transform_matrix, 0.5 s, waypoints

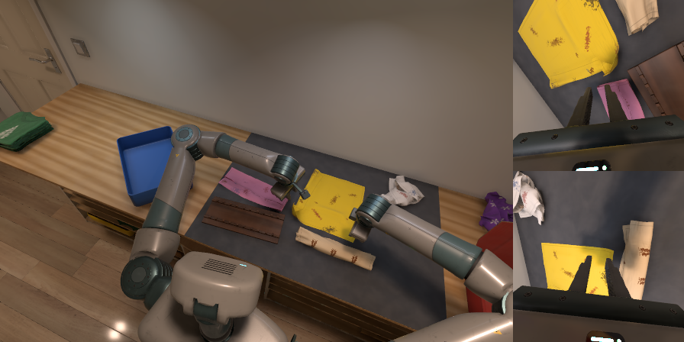R 581 -212 986, 39 0 -92, -92 4 -39, 30. L 603 52 985, 42 -1 -91, -88 24 -41, 28. Base. Camera -41 -122 1820, 60 30 -74, 49 -87 3
right matrix: -0.031 -0.919 0.393 0.581 -0.999 0.036 0.004 -0.212 -0.018 -0.393 -0.919 0.986; gripper: 0.030
left matrix: -0.223 -0.881 0.418 0.603 -0.971 0.239 -0.014 0.052 -0.088 -0.408 -0.909 0.985; gripper: 0.028
base: 0.000 0.000 0.000

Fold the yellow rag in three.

right matrix: -0.041 -0.939 0.342 0.583 -0.999 0.039 -0.011 -0.212 -0.003 -0.343 -0.940 0.992
left matrix: -0.201 -0.905 0.375 0.604 -0.977 0.212 -0.013 0.052 -0.068 -0.369 -0.927 0.992; gripper: 0.031
base: 0.000 0.000 -0.001
